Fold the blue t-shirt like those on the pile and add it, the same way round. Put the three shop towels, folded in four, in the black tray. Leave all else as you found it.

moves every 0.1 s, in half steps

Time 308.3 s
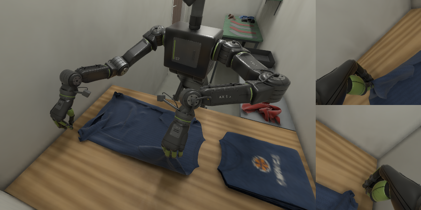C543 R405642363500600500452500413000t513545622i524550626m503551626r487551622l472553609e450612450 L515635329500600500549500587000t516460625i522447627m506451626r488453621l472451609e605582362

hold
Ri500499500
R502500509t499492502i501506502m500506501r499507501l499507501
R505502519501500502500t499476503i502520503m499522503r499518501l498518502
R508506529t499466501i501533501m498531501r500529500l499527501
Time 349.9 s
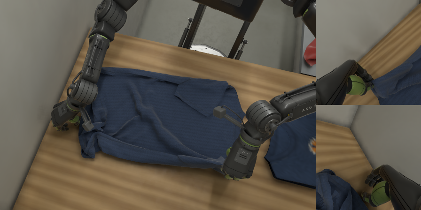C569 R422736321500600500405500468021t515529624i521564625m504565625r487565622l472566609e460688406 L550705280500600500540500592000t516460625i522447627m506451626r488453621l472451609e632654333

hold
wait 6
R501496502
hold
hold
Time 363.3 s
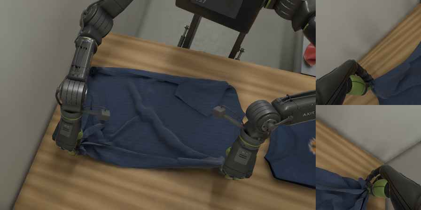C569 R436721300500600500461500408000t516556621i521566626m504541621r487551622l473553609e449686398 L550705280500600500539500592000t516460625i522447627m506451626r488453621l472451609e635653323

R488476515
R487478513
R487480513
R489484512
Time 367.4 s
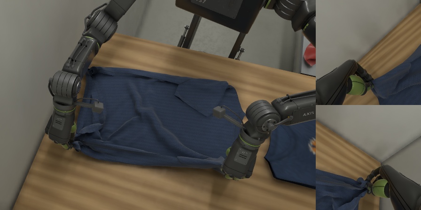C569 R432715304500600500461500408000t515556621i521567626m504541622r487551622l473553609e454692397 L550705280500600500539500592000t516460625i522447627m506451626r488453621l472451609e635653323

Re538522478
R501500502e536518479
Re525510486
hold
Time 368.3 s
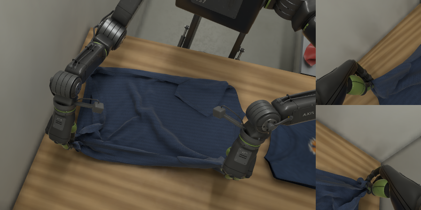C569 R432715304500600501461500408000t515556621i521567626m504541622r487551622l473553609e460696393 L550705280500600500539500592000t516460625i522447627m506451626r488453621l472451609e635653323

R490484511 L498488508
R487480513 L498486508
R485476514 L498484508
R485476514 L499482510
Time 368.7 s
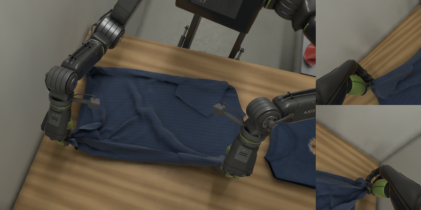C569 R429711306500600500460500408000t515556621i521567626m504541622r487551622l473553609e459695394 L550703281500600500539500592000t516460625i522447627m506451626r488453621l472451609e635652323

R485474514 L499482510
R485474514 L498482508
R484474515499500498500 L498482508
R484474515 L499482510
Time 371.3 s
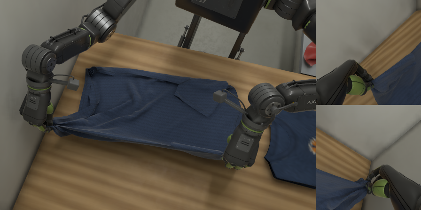C569 R419699313500600500461500408000t515557620i521567626m504541621r487551622l473553609e452688396 L549693286500600500539500592000t516460625i522447627m506451626r488453621l472451609e635648323

R500522493498500501500 L497502499
R499524491 L497502499
R501526490 L498502501
R501524490 L497502499
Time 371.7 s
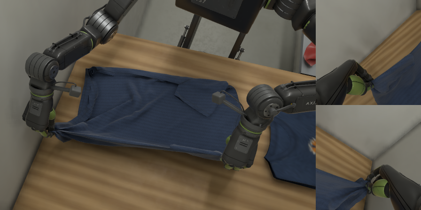C569 R419704311500600500461500408000t515557620i521567626m504541621r487551622l473553609e453690395 L548694285500600500539500592000t516460625i522447627m506451626r488453621l472451609e634649323

R501524490 L497502499
R499524491 L497500499
R499526491 L498500501
R499524491 L498502501
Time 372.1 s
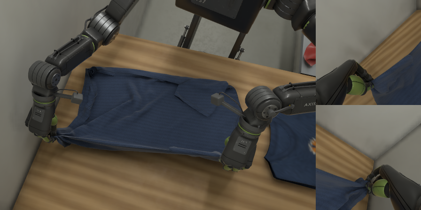C569 R418711308500600500461500408000t515557620i521567626m504541621r487551622l473553609e455691395 L547695285500600500539500592000t516460625i522447627m506451626r488453621l472451609e633649323

R498524489 L497502499
R500524488 L497502499
R501522490 L497500499
R500520493 L498500501
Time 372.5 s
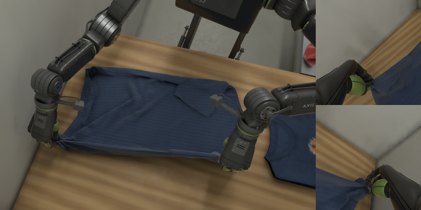C569 R418716305500600500461500408000t515557620i521567626m504541621r487551622l473553609e456691394 L547696284500600500539500592000t516460625i522447627m506451626r488453621l472451609e633649322

R500516496 L498500501
R499510498
R500504500
L501498502
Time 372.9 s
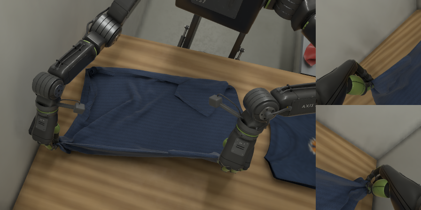C569 R418719304500600500461500408000t515557620i521567626m504541621r487551622l473553609e457691393 L546696284500600500539500592000t516460625i522447627m506451626r488453621l472451609e632650322

hold
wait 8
R500498504 L500502507
R503500508 L503508515
R502504511 L504514521e504496502
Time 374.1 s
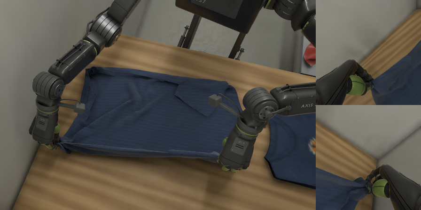C569 R418719305500600500461499408000t515557620i521567626m504541621r487551622l473553609e457692394 L546697285500600500539500592000t516460625i522447627m506451626r488453621l472451609e633650322

R501504513 L506516524e504498502
R503504515 L506518527e506510501
R503506515 L505520530e506512501
R504508517 L506524532
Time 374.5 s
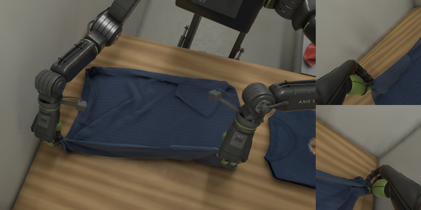C569 R419720307500600499461499408000t515557620i521567626m504541621r487551622l473553609e457694396 L547701290500600500539500592000t516460625i522447627m506451626r488453621l472451609e635651323

R504506517 L506524532
R505506516 L506522532
R504506514 L506522532
R503506515 L506522532
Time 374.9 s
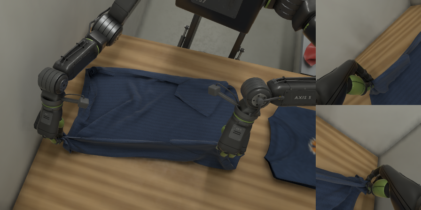C569 R420722310500600499461499408000t515557620i521567626m504541621r487551622l473553609e456698399 L549707297500600500539500592000t516460625i522447627m506451626r488453621l472451609e636653323

R503506515 L505524533
R504508517502500499500 L505524533
R504508517 L505524530
R504506514 L507524529
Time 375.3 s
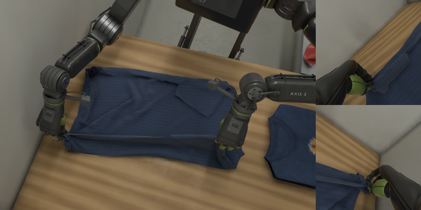C569 R420724313500600500461500408000t515557620i521567626m504541621r487551622l473553609e456700401 L550713304500600500539500592000t516460625i522447627m506451626r488453621l472451609e637656324

R504506514 L506522532499502498500
R505508516 L506524532
R504506514 L505524530500500500500e494506499
R504508514 L505524530
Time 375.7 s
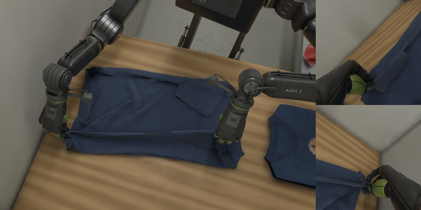C569 R421726316500600500461500408000t515557620i521567626m504541621r487551622l473553609e456703404 L551718310500600500540500592000t516460625i522447627m506451626r488453621l472451609e637658324

R503506515 L505522530
R504508517 L506524532
R505508516 L505524530
R505508516 L503524531
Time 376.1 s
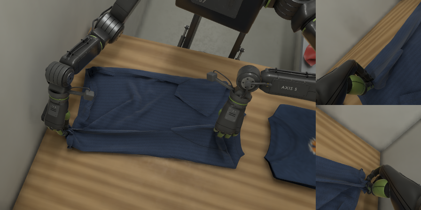C569 R422728319500600500461500408000t515557620i521567626m504541621r487551622l473553609e457706407 L552724316500600500540500592000t516460625i522447627m506451626r488453621l472451609e637661324

R504508514 L505524530
R504508514 L506522527
R503506512 L505520526
R502504511 L504516521
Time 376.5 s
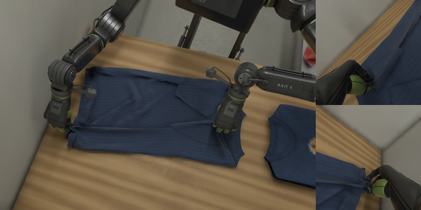C569 R422730321500600500461500408000t515557620i521567626m504541621r487551622l473553609e457708410 L553728321500600500540500592000t516460625i522447627m506451626r488453621l472451609e636665324

R503502508 L503512515
hold
L500500504
hold
hold
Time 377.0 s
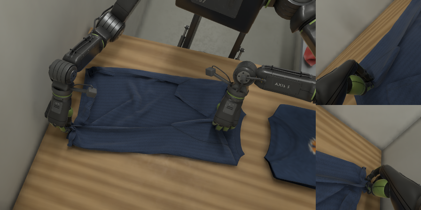C569 R423731322500600500461500408000t515557620i521567626m504541621r487551622l473553609e457709411 L553731324500600500540500592000t516460625i522447627m506451626r488453621l472451609e635666324

hold
R500500504 L502498499
R503500508 L501500497
R503502512 L500502493
R503502515 L501504490
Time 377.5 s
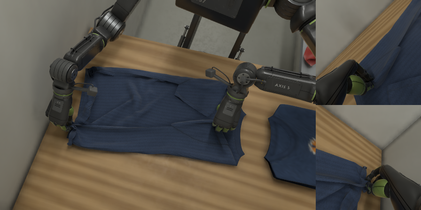C569 R423732324500600500461500408000t515557620i521567626m504541621r487551622l473553609e457710412 L553731322500600500540500592000t516460625i522447627m506451626r488453621l472451609e635666324

R503502515 L500504488
R504502514 L501504490
R505504516 L501504490
R504502514 L501502490
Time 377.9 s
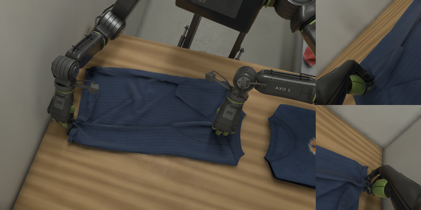C569 R424733327500600500461500408000t515557620i521567626m504541621r487551622l473553609e457711415 L553733320500600500540500592000t516460625i522447627m506451626r488453621l472451609e636666324

R503502512 L500502493
R503502508 L500502496
R502500506499500503500
L500498500
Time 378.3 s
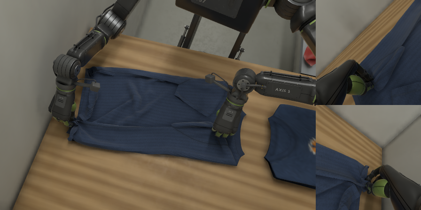C569 R424733328500600500461500408000t515557620i521567626m504541621r487551622l473553609e457712416 L553733319500600500540500592000t516460625i522447627m506451626r488453621l472451609e636667324

R501498502500500500500
hold
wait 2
L501498509
L503496515e496496498
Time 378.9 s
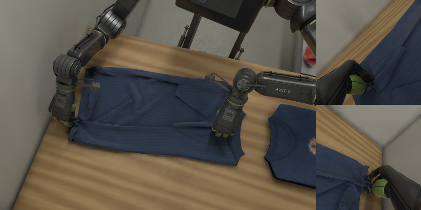C569 R424733328500600500461500408000t515557620i521567626m504541621r487551622l473553609e457712416 L553733319500600500540500592000t516460625i522447627m506451626r488453621l472451609e636667324

L502496518e493496497
L502496518
hold
L500498504
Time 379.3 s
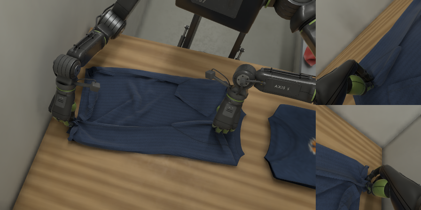C569 R424733328500600500461500408000t515557620i521567626m504541621r487551622l473553609e457713416 L553733322500600500539500592000t516460625i522447627m506451626r488453621l472451609e635666324

L499498503
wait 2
Rt504521487 Lt504462480i497524489
Rt502509494i500484495m500504501r500505500l499505500 Lt502473488i498515494m499505496r499495501l499495501
Rt500486502i500494498m499517504r500513501l499510500 Lt500495496i499500498m498493498r499486501l498488501
Rt500475504i500502499m499525504r500518501l500513500 Lt499511499i499489499m499488500r500484500l500482500
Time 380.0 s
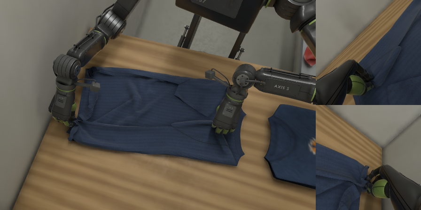C569 R424733328500600500461500408000t516554620i522566626m504545622r487557622l472557609e457713416 L553733322500600500540500592000t516460625i522445627m504448626r487447622l471446610e635666324

Rt499469504i499504500m499522504r500511499l500513500 Lt499514500i499490498m500484500r501489500l500487500
Rt499475502i499506500m501516501r500507499 Lt500515501i499488499m500486500r501492500l501494499
Rt499489500m501509500l500505500 L501498502t500506500i500495500m500494499r500496500l501497499
Rt500498500i500501500m501507500 Lt500501500m500499500
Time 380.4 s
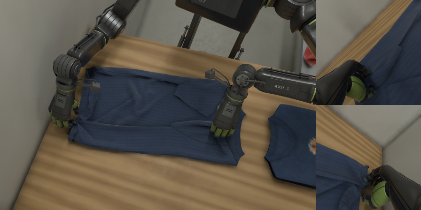C569 R424733328500600500461500408032t515523624i521571625m504569625r487569622l472570609e457713416 L553733322500600500540500592027t515474624i521433625m504432625r488434622l472433609e635666324

Lt500499500m500502500
Ri500498500 Li500501500l500499500
hold
Ri500497500m501500500
Rm500499500
hold
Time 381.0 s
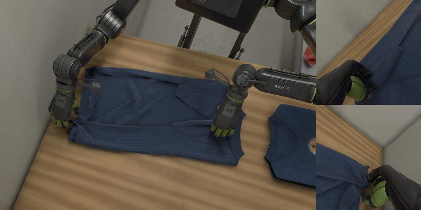C569 R424733328500600500461500408031t515524624i521569626m504571625r487570622l472571609e457713416 L553733322500600500540500592025t515473624i521434625m504434625r487433622l472431609e635666324

Ri499498500m500499501
Rm500499501
Rm500499500
Ri500499499m500499500
hold
hold
Ri500501500
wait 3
R501486502 L501488502
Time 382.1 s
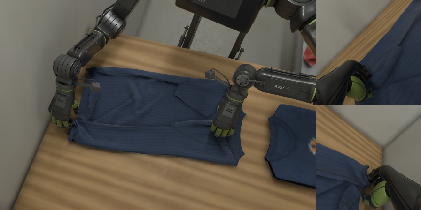C569 R424733328500600500461500408030t515524624i521569625m504569626r487570622l472571609e457713416 L553733322500600500540500592025t515473624i521434625m504434625r487433622l472431609e635666324

R501474502 L501478502
R501462502 L501466502
R501456502i500501501 L501460502
R499458503m500499499 L500460500
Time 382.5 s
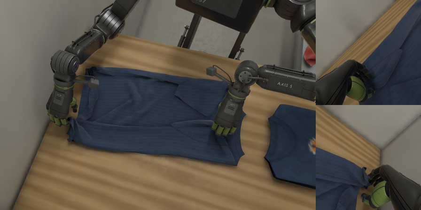C569 R424728328500600500461500408030t515524624i521569625m504569626r487570622l472571609e456710415 L553728322500600500540500592025t515473624i521434625m504434625r487433622l472431609e636664324

R499464503 L496466498
R500470507 L490470492
R498472511m500501500 L483472485
R496474517 L476474477e482482490
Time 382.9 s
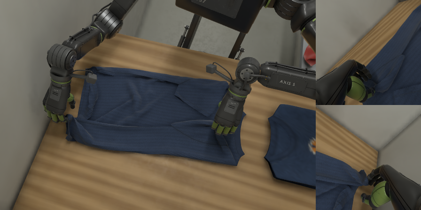C569 R424720329500600500461500408030t515524624i521570626m504569625r487570622l472571609e454708414 L551720320500600500540500592025t515473624i521434625m504434625r487433622l472431609e635661323

R498478518i500499499 L469476470e478482488
R497482521 L463480465e472486487
R494486523 L459484462e465490487
R494490520 L465488468
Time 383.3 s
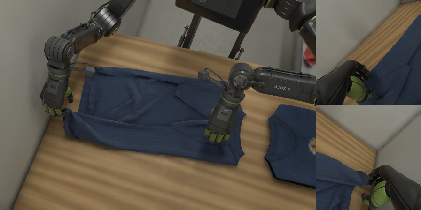C569 R423717333500600500461500408030t515524624i521569625m504569625r487570622l472571609e453708416 L544717314500600500540500592025t515473624i521434625m504434625r487433622l472431609e628657320

R497496514m500500501 L476492477
R501498509 L488496489
hold
hold
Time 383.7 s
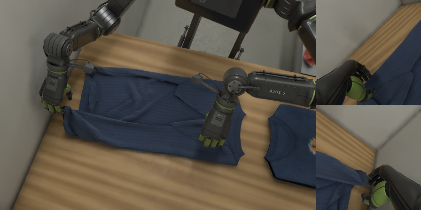C569 R422716335500600500461500408030t515524624i521569625m504569626r487570622l472571609e452708417 L540715309500600500540500592025t515473624i521434625m504434625r487433622l472431609e625657319

hold
hold
Ri501500501 B499500500
B491500500
B476500500
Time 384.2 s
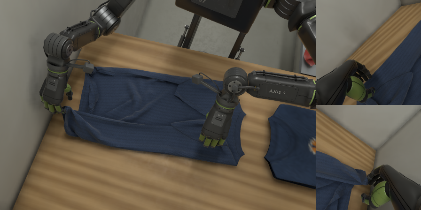C569 R422717336500600500461500408031t515524624i522569626m504569626r487570622l472571609e453708419 L540716310501600500540500592025t515473624i521434625m504434625r487433622l472431609e626657321

B460500501
Ri499500499 B451500501
B449500501
B454500500
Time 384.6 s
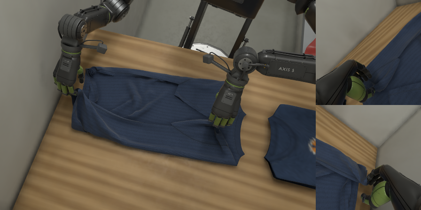C569 R432715354499600500461499408031t515524624i521569625m504569626r487570622l472571609e462708436 L550715328500600499539501592025t515473624i521434625m504434625r487433622l472431609e635657338

B466500500
B483500500
R495504492
hold
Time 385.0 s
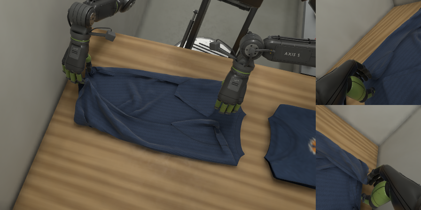C569 R436716362500600500461500408031t515524624i521570625m504569626r487570622l472571609e466708443 L554715336500600500539500592025t515473624i521434625m504434625r487433622l472431609e639657346

hold
hold
Ri500499501
hold
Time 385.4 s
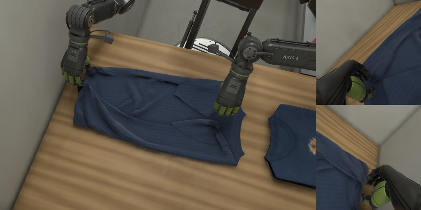C569 R436716361500600500461500408031t515524624i521570625m504569626r487570622l472571609e466708443 L554715336500600500539500592025t515473624i521434625m504434625r487433622l472431609e639657346

hold
hold
hold
Ri500500499
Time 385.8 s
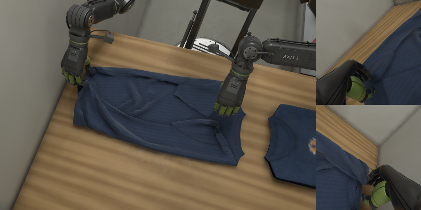C569 R436716361500600500461500408030t515524624i521569626m504569626r487570622l472571609e466708443 L553715335500600500539500592025t515473624i521434625m504434625r487433622l472431609e639657346

hold
hold
hold
Rt500505500i500496500m500494499r500495500l500495500
hold
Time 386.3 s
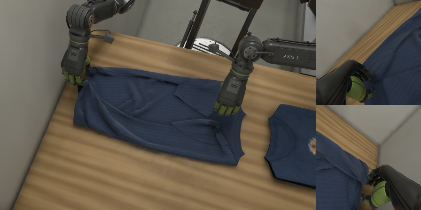C569 R436716361500600500461500408028t515525624i521568625m504568626r487569622l472570610e466708443 L554715335500600500539500592025t515473624i521434625m504434625r487433622l472431609e639657346

Rt500505500i500496500m500494500r500494500l500494500
Rt500504500i500495500m500495500r500494500l500494500
Rt500504500m500495500r500494500l501494500
Rt500504500i500495500m500495500r500494500l501494500
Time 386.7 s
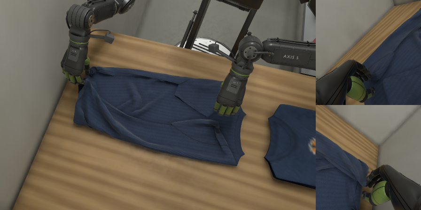C569 R436716361500600500461500408015t515531624i521562625m504560625r487561622l472562610e466708443 L554715335500600500539500592025t515473624i521434625m504434625r487433622l472431609e639657346

Rt500504500i500495500m500495500r500494500l500494500
Rt500504500i500495500m500495500r500494500l500494500
Rt500504500i500495500m500495500r500494500l500494500
Rt500505500i500495500m500495500r500494500l500494500
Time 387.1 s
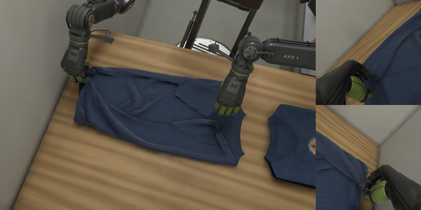C569 R436716361500600500461500408004t515536624i521556626m504554626r487553622l472554610e466708443 L554715335500600500539500592025t515473624i521434625m504434625r487433622l472431609e639657346

Rt500505500i500494500m500494500r500494500l500495499
Rt500505500i500494500m500494500
Rt500505500i500494499
Rt500506499i500495498
